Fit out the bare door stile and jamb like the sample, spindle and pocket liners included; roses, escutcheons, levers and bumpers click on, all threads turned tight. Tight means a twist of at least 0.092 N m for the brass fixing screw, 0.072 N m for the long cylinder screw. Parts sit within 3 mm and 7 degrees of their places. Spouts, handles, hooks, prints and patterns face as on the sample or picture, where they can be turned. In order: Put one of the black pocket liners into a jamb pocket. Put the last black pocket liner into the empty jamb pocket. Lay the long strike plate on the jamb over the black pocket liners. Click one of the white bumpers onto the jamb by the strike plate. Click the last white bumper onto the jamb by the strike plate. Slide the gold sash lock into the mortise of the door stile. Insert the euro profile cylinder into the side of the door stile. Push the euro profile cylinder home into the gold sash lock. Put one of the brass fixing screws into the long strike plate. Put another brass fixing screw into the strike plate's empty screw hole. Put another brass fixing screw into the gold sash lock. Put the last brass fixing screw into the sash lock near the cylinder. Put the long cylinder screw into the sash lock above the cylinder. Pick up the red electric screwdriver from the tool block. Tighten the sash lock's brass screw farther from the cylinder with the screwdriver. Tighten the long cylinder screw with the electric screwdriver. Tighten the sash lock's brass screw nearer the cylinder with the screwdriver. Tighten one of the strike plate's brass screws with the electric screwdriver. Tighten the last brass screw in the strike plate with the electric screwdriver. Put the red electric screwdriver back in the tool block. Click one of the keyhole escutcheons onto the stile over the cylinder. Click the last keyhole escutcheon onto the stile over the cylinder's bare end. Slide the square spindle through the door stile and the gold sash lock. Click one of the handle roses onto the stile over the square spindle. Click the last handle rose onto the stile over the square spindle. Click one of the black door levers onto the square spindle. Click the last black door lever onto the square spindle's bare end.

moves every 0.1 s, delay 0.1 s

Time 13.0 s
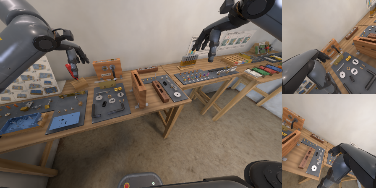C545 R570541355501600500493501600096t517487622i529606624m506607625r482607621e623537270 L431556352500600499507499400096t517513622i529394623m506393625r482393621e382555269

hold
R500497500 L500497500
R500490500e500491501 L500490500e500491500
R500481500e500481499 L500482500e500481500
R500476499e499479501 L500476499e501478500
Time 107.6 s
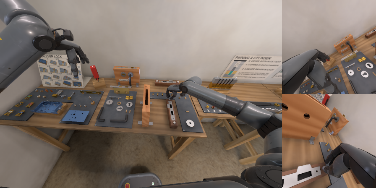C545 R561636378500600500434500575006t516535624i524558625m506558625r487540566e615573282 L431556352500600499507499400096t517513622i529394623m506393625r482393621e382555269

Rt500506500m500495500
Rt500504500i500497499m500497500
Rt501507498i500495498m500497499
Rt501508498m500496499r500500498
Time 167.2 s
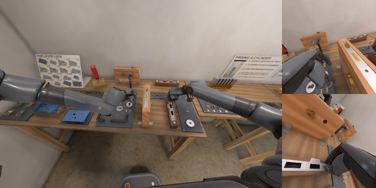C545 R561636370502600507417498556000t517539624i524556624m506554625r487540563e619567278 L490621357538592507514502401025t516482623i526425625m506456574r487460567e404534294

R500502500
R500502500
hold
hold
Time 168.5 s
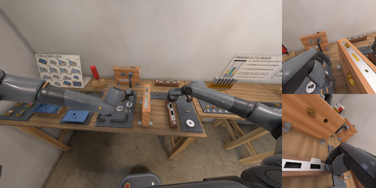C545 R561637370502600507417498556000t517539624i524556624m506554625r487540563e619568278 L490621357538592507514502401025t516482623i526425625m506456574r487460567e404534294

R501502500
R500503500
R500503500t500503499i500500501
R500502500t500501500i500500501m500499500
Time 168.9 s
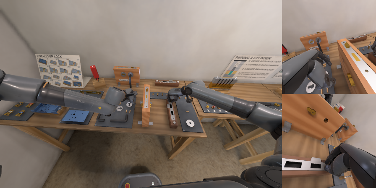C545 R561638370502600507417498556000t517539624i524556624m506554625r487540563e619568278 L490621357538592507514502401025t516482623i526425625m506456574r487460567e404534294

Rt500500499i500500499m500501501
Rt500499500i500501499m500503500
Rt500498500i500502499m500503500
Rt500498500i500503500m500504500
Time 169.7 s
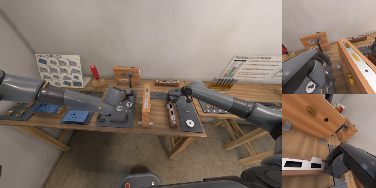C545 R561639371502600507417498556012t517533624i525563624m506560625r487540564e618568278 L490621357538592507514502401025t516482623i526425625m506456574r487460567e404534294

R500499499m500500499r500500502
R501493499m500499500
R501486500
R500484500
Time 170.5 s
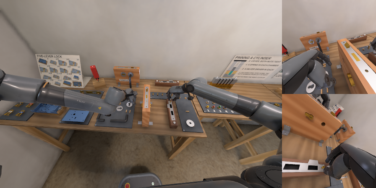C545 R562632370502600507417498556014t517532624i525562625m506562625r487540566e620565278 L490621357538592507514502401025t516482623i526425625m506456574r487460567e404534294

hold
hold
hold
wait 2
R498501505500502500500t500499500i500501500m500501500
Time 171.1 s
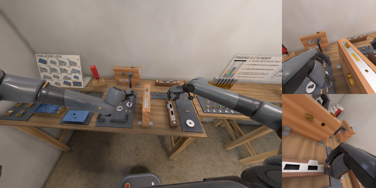C545 R561632370502600507417498556014t517532624i525562625m506562625r487540566e620565278 L490621357538592507514502401025t516482623i526425625m506456574r487460567e404534294

R496502510500505499500
R492503516501509498500
R489503521502512497500
R487504526503514496500
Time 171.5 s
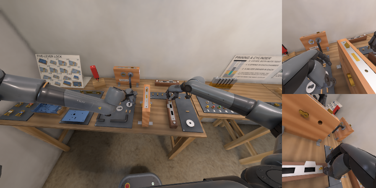C545 R560633374504600507421499562016t517531624i525563625m506563625r487540566e618567280 L490621357538592507514502401025t516482623i526425625m506456574r487460567e404534294

R486504529504516495500
R486505530504517495500
R486504530503517495500e476515521
R487504527503516496500e476512520
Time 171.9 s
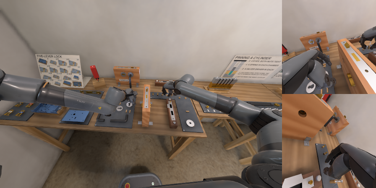C545 R555635386512599509437501578016t517531624i525563625m506563625r487540566e610574288 L490621357538592507514502401025t516482623i526425625m506456574r487460567e404534294

R489503523503513496500
R493503516502509497500
R496502510502506498500
R499500505
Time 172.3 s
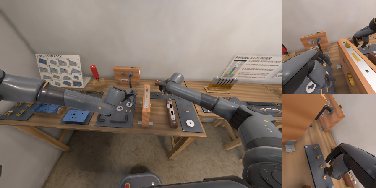C545 R551636396519598509453501588016t517531624i525563625m506563625r487540566e601578295 L490621357538592507514502401025t516482623i526425625m506456574r487460567e404534294

R500500502
R499500501500501500500
hold
hold
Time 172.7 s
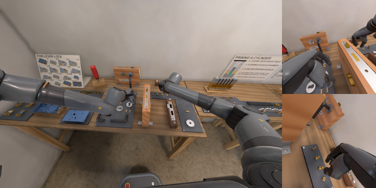C545 R550636398520597509456501590016t517531624i525563625m506563625r487540566e599579297 L490621357538592507514502401025t516482623i526425625m506456574r487460567e404534294

hold
hold
R500505500
R501511500
R501516500
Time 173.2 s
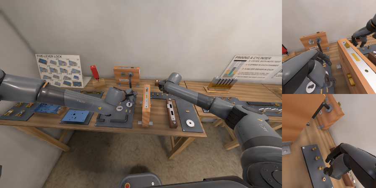C545 R550637398520597509457501590016t517531624i525563625m506563625r487540566e599579297 L490621357538592507514502401025t516482623i526425625m506456574r487460567e404534294

R502516501
R501513501
R501509500
R500506499
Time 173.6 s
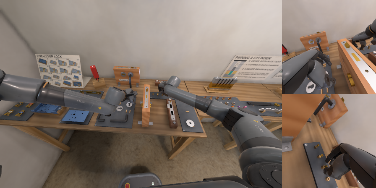C545 R551643398520597509457501590016t517531624i525563625m506563625r487540566e597582296 L490621357538592507514502401025t516482623i526425625m506456574r487460567e404534294

hold
R500501500
Rt500503500i500496500m500497500
Rt500505500i499494500m500495500
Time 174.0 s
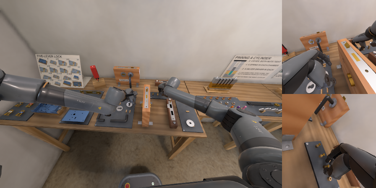C545 R551645398520597509457501590016t517531624i525563625m506563625r487540566e597583296 L490621357538592507514502401025t516482623i526425625m506456574r487460567e404534294

Rt500505500i499494500m500495500
R501500500t500505500i499493500m500494500
Rt500505500i499493500m500494500
Rt500505500m500494500
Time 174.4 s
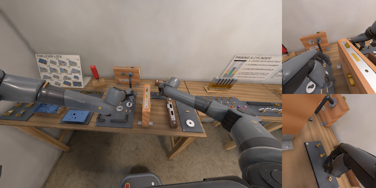C545 R551645398520597509457501590003t517536624i524555625m506557625r487540566e597583296 L490621357538592507514502401025t516482623i526425625m506456574r487460567e404534294

Rt500502499i500497499m500499499
Rt500504498i500498498m500499498r500500498
Rt500503498i500499499r500500497
Rt501504499i500502500m500498499
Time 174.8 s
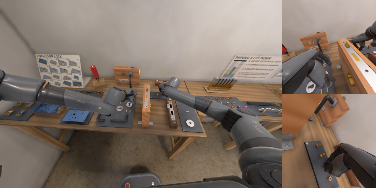C545 R551645398520597509457501590000t517536624i524550625m506555625r487540566e597583296 L490621357538592507514502401025t516482623i526425625m506456574r487460567e404534294

Rt501503499i500504500r500501498
hold
hold
R500494500
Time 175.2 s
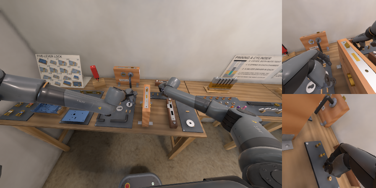C545 R551645398520597509457501590000t517537623i524549624m506556625r487541563e597583296 L490621357538592507514502401025t516482623i526425625m506456574r487460567e404534294

R500489500
R500485500
R500484499500499500500
R500477495
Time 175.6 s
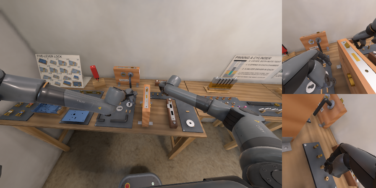C545 R551641398520597509457501590000t517537623i524549624m506556625r487541563e598581296 L490621357538592507514502401025t516482623i526425625m506456574r487460567e404534294

R501471489500498500500
R503466478500495500500
R504464467500492500500
R505462461500491500500e531473478
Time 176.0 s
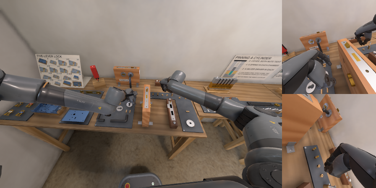C545 R551630393520597510453500588000t517537623i524549624m506556625r487541563e604576293 L490621357538592507514501401025t516482623i526425625m506456574r487460567e404534294

R505463460499491500500e530468476
R505466458499490500500e528469472
R504471456499489500500e525468470
R504483451499489500500e523469465
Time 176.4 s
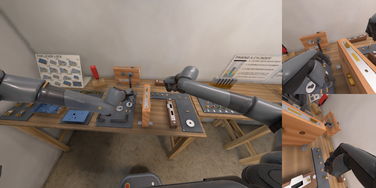C545 R553613374518597514439500580000t517537623i524549624m506556625r487541563e617564282 L490621357538592507514501401025t516482623i526425625m506456574r487460567e404534294

R505497448499488500500e520468462 Le500499500
R506514449499488500500
R506525453499489501500t499503499i500504500r500500499
R506531455499489501500
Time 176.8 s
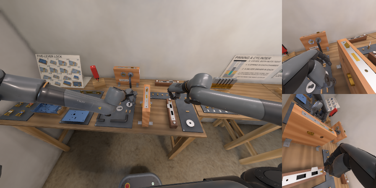C545 R555614353516597517427500568000t517537623i524549624m506556625r487541563e626551267 L490621357538592507514502401025t516482623i526425625m506456574r487460567e404534294

R505533458499490500500
R504534465499492500500
R503532473499494500500
R501525484
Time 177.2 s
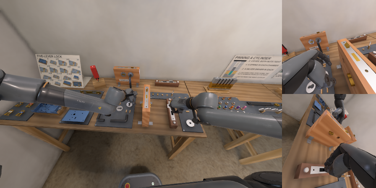C545 R557627337514597518418501558000t516537623i524549624m506556625r487541562e628544257 L490621357538592507514502401025t516482623i526425625m506456574r487460567e404534294

R500517494500499500500
R500510499
R501504500
R501501500
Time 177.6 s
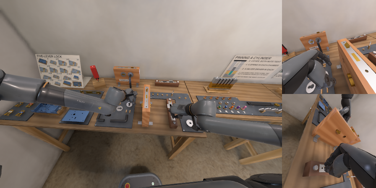C545 R557634334513597518417501556000t516537623i524549624m506556625r487541562e628548256 L490621357538592507514502401025t516482623i526425625m506456574r487460567e404534294

hold
R500500500
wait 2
R500500500498500500500
R500500501496500500500
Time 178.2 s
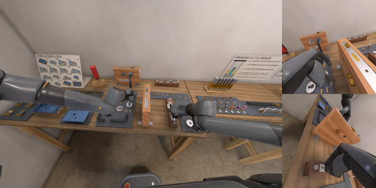C545 R557634334513597518417501556000t516537623i524549624m506556625r487541562e628548256 L490621357538592507514502401025t516482623i526425625m506456574r487460567e404534294

R500500501494500500500
R500499501493500500500
R500499501495500500500
R499499500496499501500
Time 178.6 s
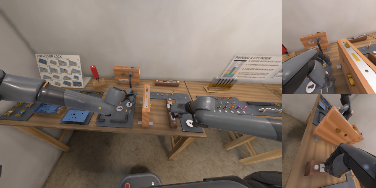C545 R557634334513599510417506556000t516537623i524549624m506556625r487541562e628548258 L490621357538592507514502401025t516482623i526425625m506456574r487460567e404534294

hold
R500499500499500500500
R501500500
hold
hold
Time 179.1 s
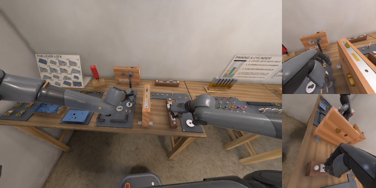C545 R557634334512599507417507555000t516537623i524549624m506556625r487541562e628548259 L490621357538592507514502401025t516482623i526425625m506456574r487460567e404534294

hold
R501503500
R501506500499500500500
R500506501
R500503501
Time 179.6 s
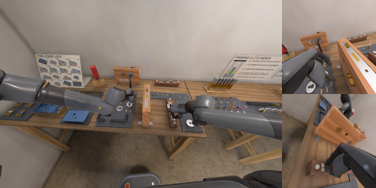C545 R558636334513599506417507555000t516537623i524549624m506556625r487541562e628549259 L490621357538592507514502401025t516482623i526425625m506456574r487460567e404534294

R500502500
hold
hold
R500500500
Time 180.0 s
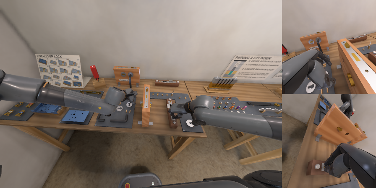C545 R558636334513599506417507555000t516537623i524549624m506556625r487541562e628550260 L490621357538592507514502401025t516482623i526425625m506456574r487460567e404534294

hold
Rt501503499
hold
hold
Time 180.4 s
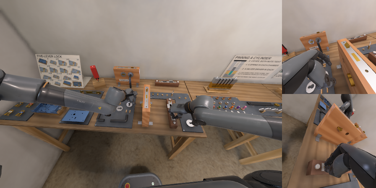C545 R558637334513599506417507555000t517537623i524549624m506556625r487541562e628550260 L490621357538592507514502401025t516482623i526425625m506456574r487460567e404534294

R499501500
R499502500
R500502499
hold
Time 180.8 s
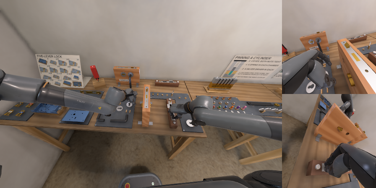C545 R558637334513599506417507555000t517537623i524549625m506556625r487541562e628550260 L490621357538592507514502401025t516482623i526425625m506456574r487460567e404534294

hold
hold
R500501500
R500502500500501499500
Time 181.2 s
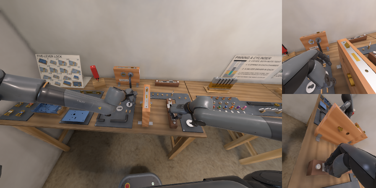C545 R558637334513599506417507555000t517537623i524549625m506556625r487541562e628550260 L490621357538592507514502401025t516482623i526425625m506456574r487460567e404534294

R500503500
R500503500500500500500m500498499
Rt500501500i500501501m500499500
Rt500499500i500501500m500501500
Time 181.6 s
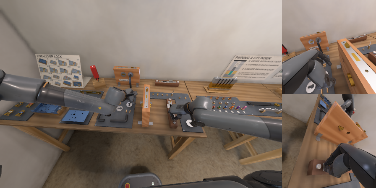C545 R558638334513599506417508556000t517537623i524550625m506556625r487541562e628551260 L490621357538592507514502401025t516482623i526425625m506456574r487460567e404534294

Rt500498500i500501500m500502500
Rt500498500i500502501m500502500
Rt500497500i500503501m500503500
Rt500494500i501507501m500505500r500500501
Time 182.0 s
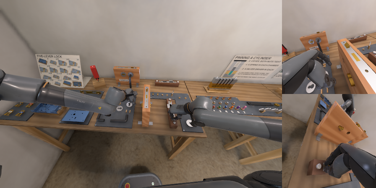C545 R558638334513599506417508556003t517535623i524552625m506558625r487541562e628552260 L490621357538592507514502401025t516482623i526425625m506456574r487460567e404534294

Rt500495500i501511500r500499503
Rt500498500
Ri501506499r500499503
R500499500r500500502
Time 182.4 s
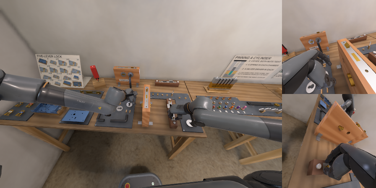C545 R558638334513599506417508556015t517530623i525561625m506562625r487540564e628552260 L490621357538592507514502401025t516482623i526425625m506456574r487460567e404534294

R499493500
R499486500
R500484500
R500487500
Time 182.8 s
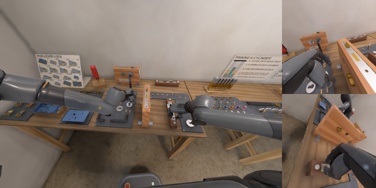C545 R558635334513599506417508556015t517531623i525563625m506562625r487540566e628549260 L490621357538592507514502401025t516482623i526425625m506456574r487460567e404534294

R500492500
R500496500i500499500
R500498500
hold
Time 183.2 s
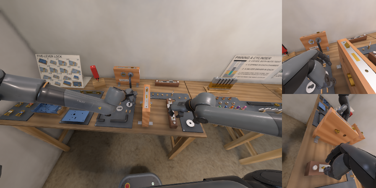C545 R558632334513599506417508556015t517531623i525562625m506562625r487540566e627546259 L490621357538592507514502401025t516482623i526425625m506456574r487460567e404534294

R500499500
hold
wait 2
R498500507t500499500i500501500
R495501516
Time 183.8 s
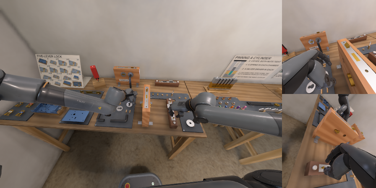C545 R558631334513599506417508556015t517531623i525562625m506562625r487540566e627546259 L490621357538592507514502401025t516482623i526425625m506456574r487460567e404534294

R491502528501500500500
R489502537502500500500
R487502545502500500500
R486503549502500500500
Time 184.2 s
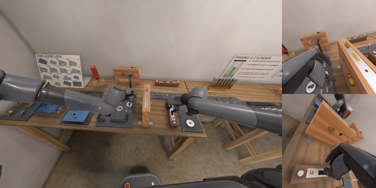C545 R554632347513599507417507556016t517530623i525563625m506562625r487540566e626556266 L490621357538592507514502401025t516482623i526425625m506456574r487460567e404534294

R485503551503500500500e479525536
R484502551
R482502550503500500500
R480503549504500499500
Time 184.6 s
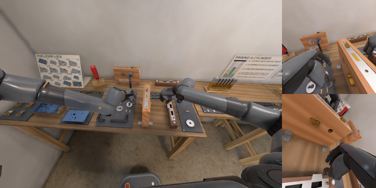C545 R547633369513599510417505556016t517530623i525563625m506562625r487540566e617567281 L490621357538592507514502401025t516482623i526425625m506456574r487460567e404534294

R477504547504500499500
R474504545504500500500
R473504539504500500500
R475503532504500500500
